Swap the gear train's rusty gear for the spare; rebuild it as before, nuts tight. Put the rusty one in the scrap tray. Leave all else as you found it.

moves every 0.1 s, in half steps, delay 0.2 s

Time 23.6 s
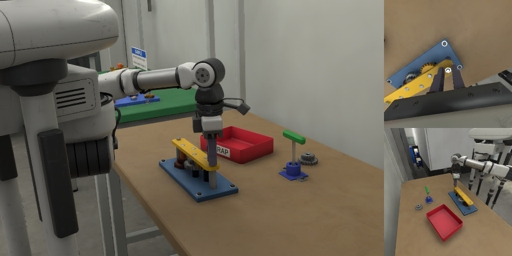C518 R509613517499600500507500400019e426568550

hold
R500500500500496500500
R500500500500464500500
R500500500500422500500
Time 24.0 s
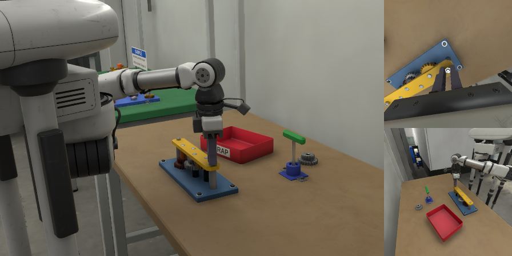C518 R509613517499600500507500400012e426568550

R500500500500396500500
R500500500500390500500
R500500500500390500500
R500500500500390500500
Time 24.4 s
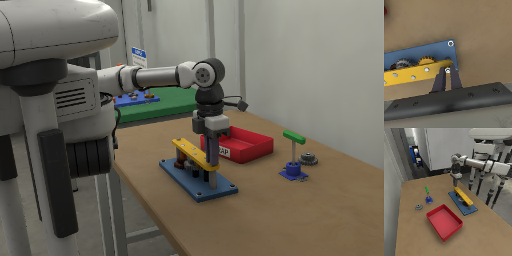C518 R509613517499600500552500415012e425564549

R501500498500390500500
R501500498500390500500
R501500498500390500500
R501500498500390500500e497464488
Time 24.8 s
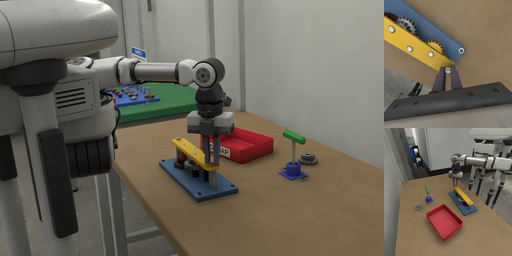C518 R509613517499600500598501479012e424556547

R501500498500390500500e501488496
R501500498500390500500
R501500498501392498500e502504501
R501500498501390498500e502504501
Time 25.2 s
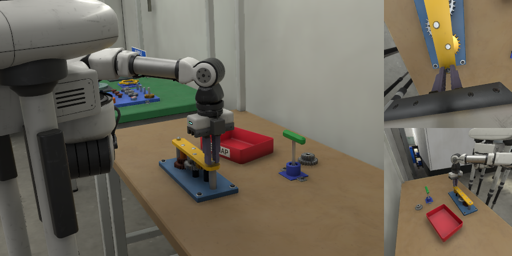C518 R508613517499600500583501556012e423549545

R503500500498390499500e501514506
R503502500498390499500e500500500
R503502500501390498500e500506503
R503502500501390498500e500500500
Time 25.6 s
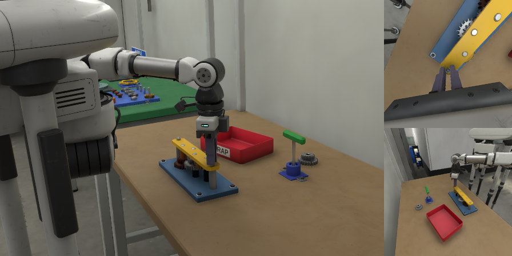C518 R508613517499600500517500598012e423550545

R503502500501390498500e498498499
R503502500501390498500e500502500
R503502500500390500500e500506503
R503502500500390500500e499506504
